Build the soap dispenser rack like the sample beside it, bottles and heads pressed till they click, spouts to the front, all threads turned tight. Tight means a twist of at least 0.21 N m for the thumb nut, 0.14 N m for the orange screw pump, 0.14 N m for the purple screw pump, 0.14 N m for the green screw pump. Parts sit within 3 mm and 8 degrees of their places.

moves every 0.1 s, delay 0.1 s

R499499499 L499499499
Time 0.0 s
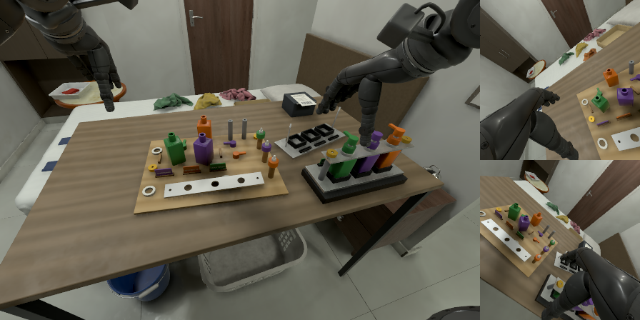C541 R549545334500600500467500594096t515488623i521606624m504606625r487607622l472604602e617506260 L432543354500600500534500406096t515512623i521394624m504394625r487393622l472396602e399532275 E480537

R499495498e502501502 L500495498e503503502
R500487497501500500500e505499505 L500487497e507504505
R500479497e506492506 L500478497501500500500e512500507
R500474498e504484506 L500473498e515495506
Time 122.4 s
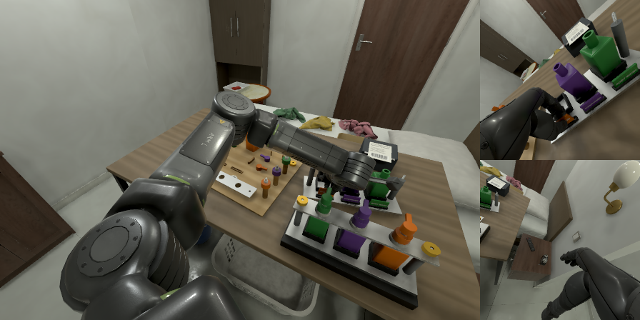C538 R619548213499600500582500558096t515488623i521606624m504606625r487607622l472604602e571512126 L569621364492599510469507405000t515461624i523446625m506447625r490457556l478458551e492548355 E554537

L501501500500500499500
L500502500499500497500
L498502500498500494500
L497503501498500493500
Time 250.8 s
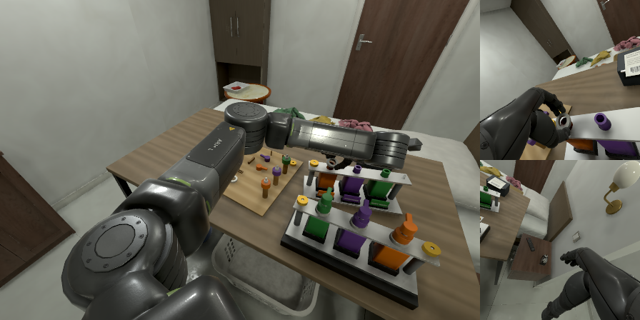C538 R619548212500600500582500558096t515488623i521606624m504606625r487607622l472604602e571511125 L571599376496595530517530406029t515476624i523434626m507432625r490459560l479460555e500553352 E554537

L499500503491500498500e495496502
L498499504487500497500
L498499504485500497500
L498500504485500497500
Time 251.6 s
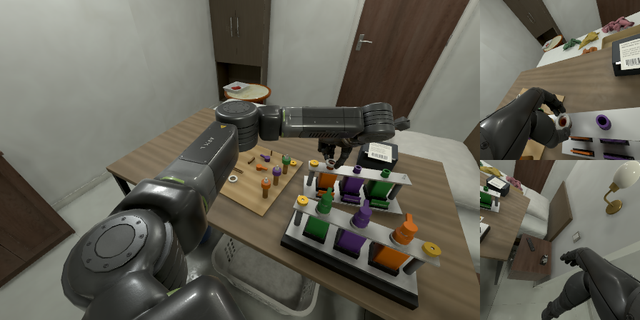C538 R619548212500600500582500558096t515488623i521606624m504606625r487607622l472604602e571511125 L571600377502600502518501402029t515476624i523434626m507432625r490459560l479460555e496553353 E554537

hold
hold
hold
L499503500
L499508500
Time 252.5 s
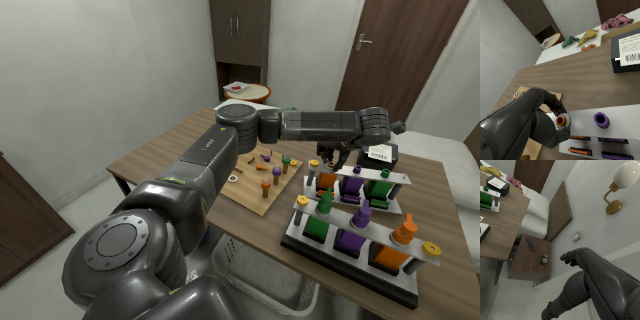C538 R619548212500600500582500558096t515488623i521606624m504606625r487607622l472604602e571511125 L571603377502600501518500402029t515476624i523434626m507432625r490459560l479460555e495554353 E554537

L499500500
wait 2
Lt500498500i500501500m500501500
Lt499500500i500501500m500501500
Lt500501500i500499500m500499500
Lt500502500i500498500m500498500
Lt500502500i500497500m500497500
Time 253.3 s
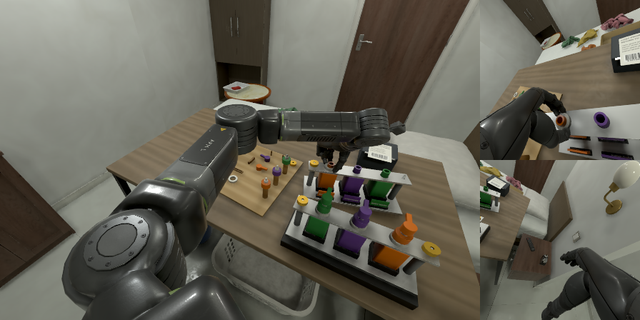C538 R619548213500600500582500558096t515488623i521606624m504606625r487607622l472604602e571512125 L571604377502600501518500402030t515477624i524433626m507432625r490459560l479460555e495555353 E554537

Lt500503500i500497500m500496500
Lt500506500i500493500m500493500r500500502l500500502
Lt500507500m500493500
Lt500506500m500494500r499500503
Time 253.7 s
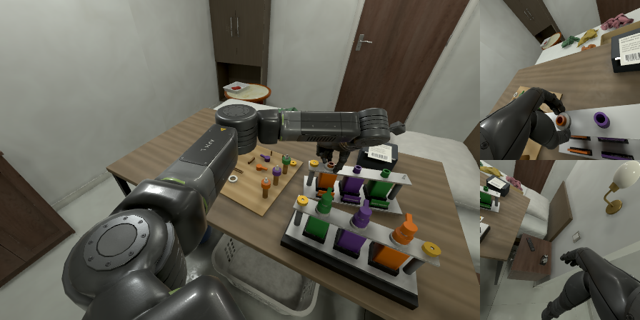C538 R619548213500600500582500558096t515488623i521606624m504606625r487607622l472604602e571512125 L571604377502600501518500402037t515480624i524429626m507427625r490459561l479460555e495555353 E554537

Lt501500500l500500502
Lt500498500m499497500r500500502
Lt500497500m499499501r500500502l500500502
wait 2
L499492500m500501500r500501501l501501501
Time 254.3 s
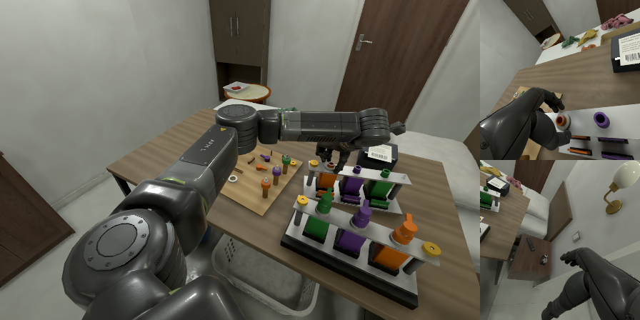C538 R619548213500600500582500558096t515488623i521606624m504606625r487607622l472604602e571512125 L571604377502600501518500402044t515482624i524425626m506422625r490459565l478460559e495555353 E554537

L497484501499500500500t500501500i500499500m501500500
L488474502m500501500
L474471504m500501500e476485507
L459477506
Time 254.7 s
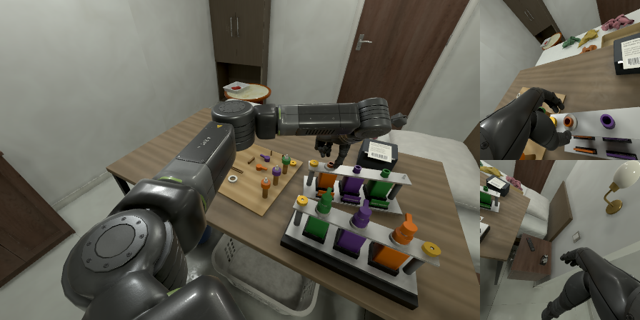C538 R619548212499600500582500558096t515488623i521606624m504606625r487607622l472604602e571511125 L568597377502600500518500402044t515483624i524424626m506423626r490460566l479461560e493552354 E554537

L448490508
L443502508
L443508508
L445512508500500501500
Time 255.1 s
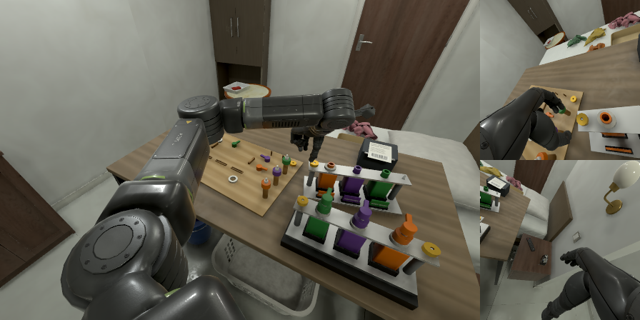C538 R619548213499600500582500558096t515488623i521606624m504606625r487607622l472604602e572512125 L548594381502600500518500402044t515483624i524424626m506423625r490460566l479461560e475551358 E554537

L446514508
L447516508
L447518508
L448520508
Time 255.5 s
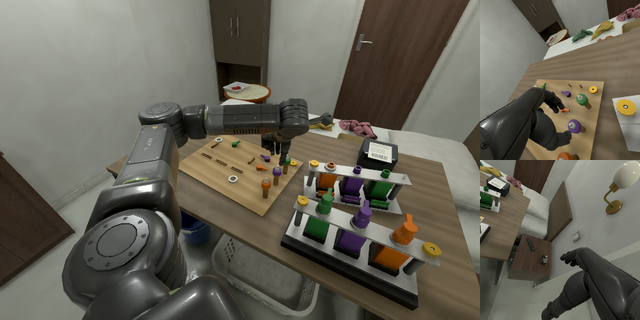C538 R619548213500600500582500558096t515488623i521606624m504606625r487607622l472604602e572512125 L526600384501600500518500402044t515483624i524424626m506423625r490460566l479461560e453553357 E554537

L448521507500500501500
L450523507
L451525507
L455527507
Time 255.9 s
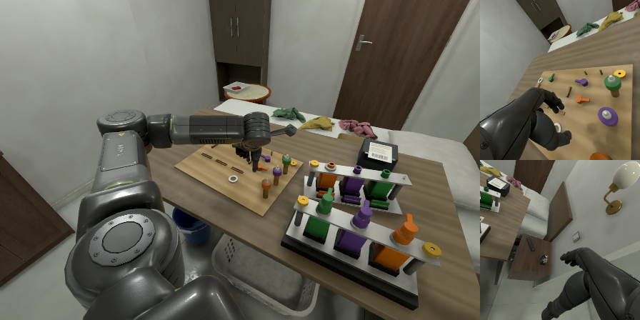C538 R619548213500600500582500558096t515488623i521606624m504606625r487607622l472604602e572512125 L504609387501600500518500402044t515483624i524424626m506423625r490460566l479461560e433554350 E554537

L461527506
L473524504
L485519503
L494510502
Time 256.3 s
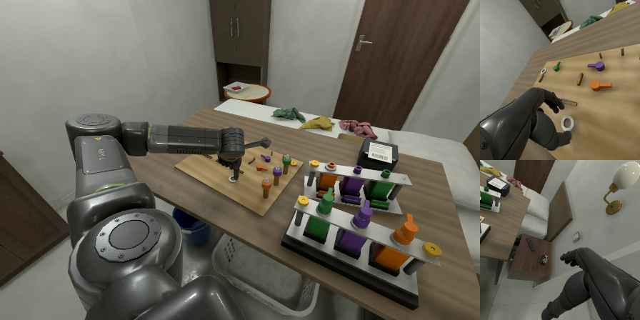C538 R619548213500600500582500558096t515488623i521606624m504606625r487607622l472604602e572512125 L490620389501600500517500402044t515483624i524424626m506423625r490460566l479461560e421552343 E554537

L499504500500500501500
hold
hold
hold
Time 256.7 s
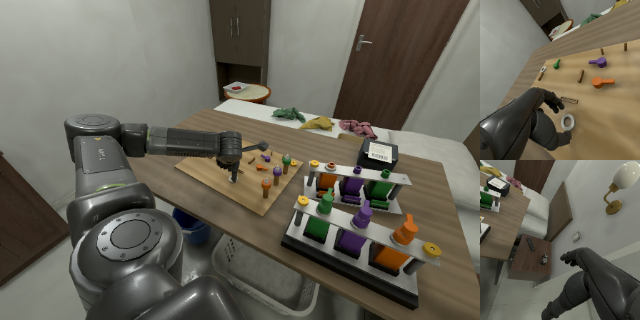C538 R619548213500600500582500558096t515488623i521606624m504606625r487607622l472604602e572512125 L489622390500600500517500402044t515483624i524424626m506423625r490460566l479461560e420552342 E554537

hold
hold
L502499501
L503499501
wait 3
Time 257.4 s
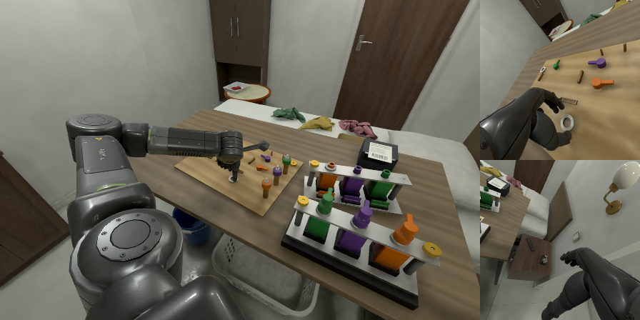C538 R619548213500600500582500558096t515488623i521606624m504606625r487607622l472604602e572512125 L490622390500600500517500402044t515483624i524424626m506423625r490460566l479461560e421553343 E554537

L500504500
L499507500
L499509500
L500509500t500497500i500503500m500503500
L501509500m500502500
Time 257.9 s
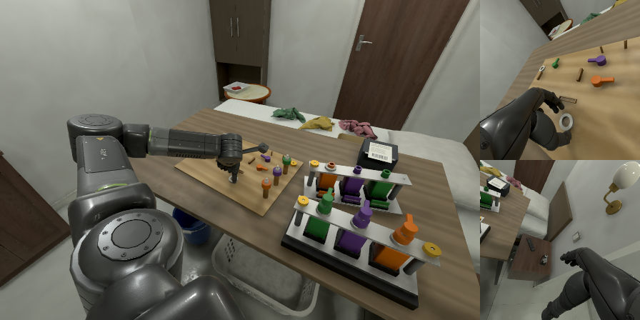C538 R619548213500600500582500558096t515488623i521606624m504606625r487607622l472604602e572512125 L489624390500600500517500402044t515483624i524424626m506423625r490460566l479461560e421553343 E554537

L501508500t500494499i500504499m500503499r500500497l500500498
L501505500t500499500i500501500m500501500r500499500l500499500
Lr500500501l500500501
Li500499500l500500501
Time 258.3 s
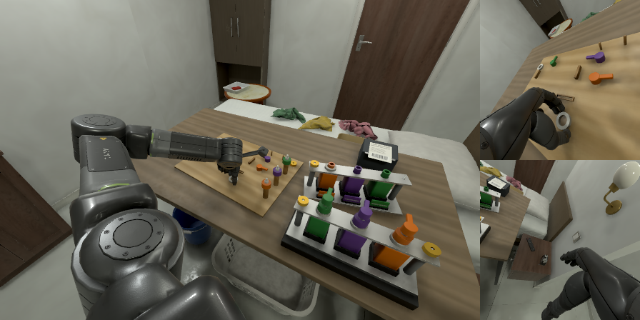C538 R619548213500600500582500558096t515488623i521606624m504606625r487607622l472604602e572512126 L489627390500600500517500402037t515479624i524427625m506426625r490460564l479461559e422553344 E554537

Lt500499500i500503500m500503500
Lt500496500i500505500m500505500
hold
Li500506500m500505500
Lt500495500i500506500m500505500
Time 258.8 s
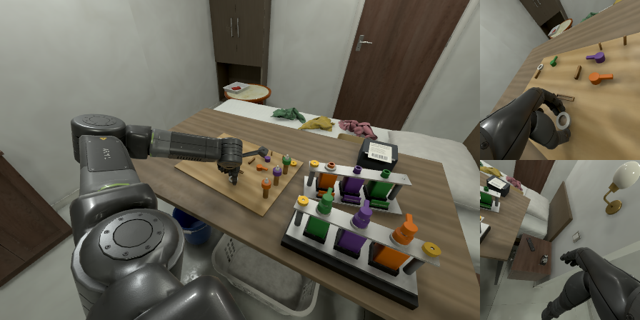C538 R619548213500600500582500558096t515488623i521606624m504606625r487607622l472604602e572512126 L489627390500600501517500402033t515478624i524431626m506431625r490460566l478461560e422553344 E554537

Lt501500500i500506500m500505500
Li500507500m500500499
Lt501495499i500503499m500502499r500500499
Lt500491499m500502499r500500497l501500497
hold
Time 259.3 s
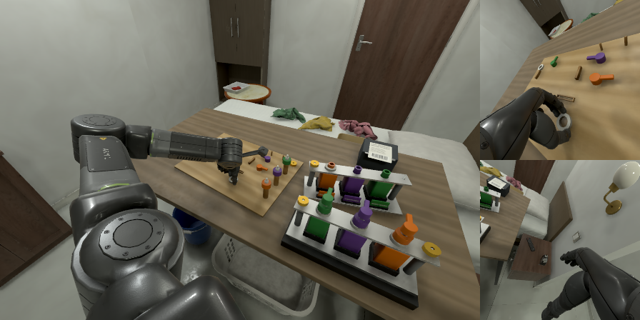C538 R619548213500600500582500558096t515488623i521606624m504606625r487607622l472604602e572512126 L489627390500600501518501402029t515479624i524435626m506434625r490460566l478461560e422553344 E554537

Li499503499m500503499r500500497
Li499504499r500500497l500500498
Ll500500498
hold
L500500500r500499498l500499498
L500496500
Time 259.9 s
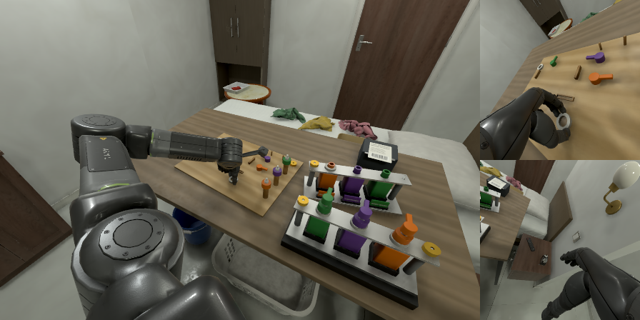C538 R619548213500600500582500558096t515488623i521606624m504606625r487607622l472604602e572512126 L489627390500600500517500402028t515477625i524435626m506434625r490460561l479461555e422553344 E554537

L504487500
L512474499500501500500t500495499i499503499r500499500
L523465496
L534462494500502500500l500500501
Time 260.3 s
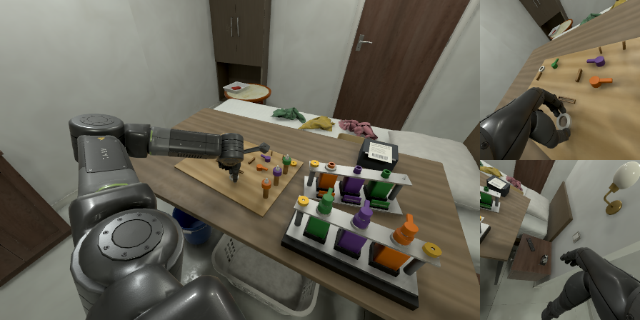C538 R619548213500600500582500558096t515488623i521606624m504606625r487607622l472604602e572512125 L491622389500600500517500401028t515477625i524435626m506434625r490459559l478460554e422553343 E554537

L543465493t501494499
L548469492500502501500e537501521
L551472491e542499521
L553474491500502500500e546497519
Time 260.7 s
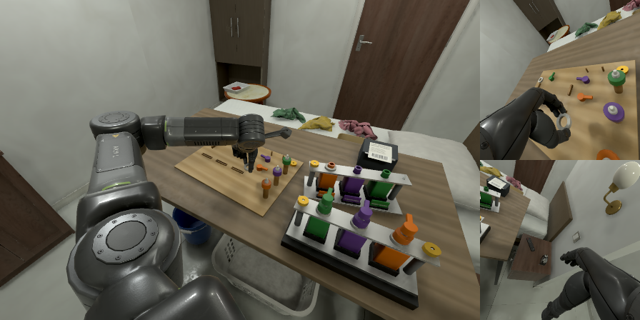C538 R619548213500600500582500558096t515488623i521606624m504606625r487607622l472604602e572512125 L507608386500600500515500401029t515478625i523435625m506434625r490458560l478460555e432554350 E554537

L553478491500502500500e549496517
L554479490500502500500
L553481490500502500500
L554481490
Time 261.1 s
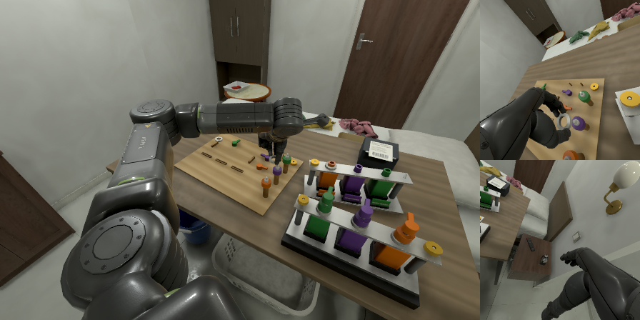C538 R619547212500600500582500558096t515488623i521606624m504606625r487607622l472604602e571511125 L528597382500600500512500401029t515478625i523435625m506434625r490458560l478460555e452551356 E554537

L554485491500502500500
L556486490
L555489490500502500500
L556490489501502499500
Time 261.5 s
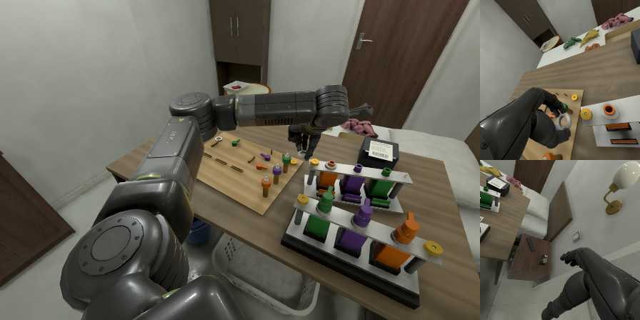C538 R619547212500600500582500558096t515488623i521606624m504606625r487607622l472604602e571511125 L550591378499600500510500400029t515478625i523435625m506434625r490458560l478460555e474549358 E554537

L556493490501502499500
L556496490501502499500t500493499i500502500e552495484
L553503490500502499500t500492499e550497481
L550510491500502500500l501500499e548501478
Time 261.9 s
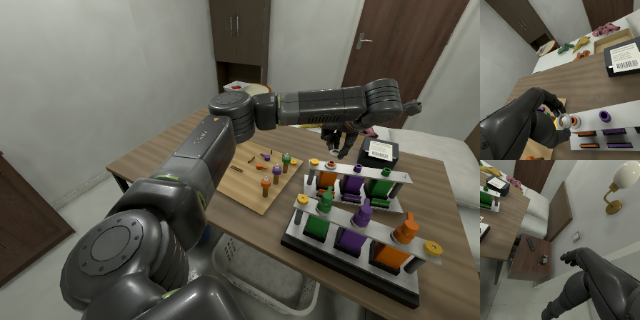C538 R619547212500600500582500558096t515488623i521606624m504606625r487607622l472604602e571511125 L573588374500600500507500400029t515478625i524435626m506434625r490458560l478460555e496547353 E554537

L537517493i500503499
L522519496501501499500m500504499r500500499
L508515499
L501508501t500495498m500503499
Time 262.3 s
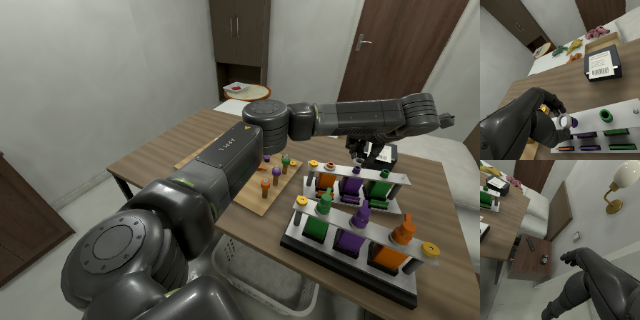C538 R619549213499600500582501558096t515488623i521606624m504606625r487607622l472604602e571512126 L589595371499600500505500400028t515477625i524435626m506434625r490458560l479460554e511550346 E554537

Lt500495499r500500501l500500501
hold
Lt500494499i499502500
hold
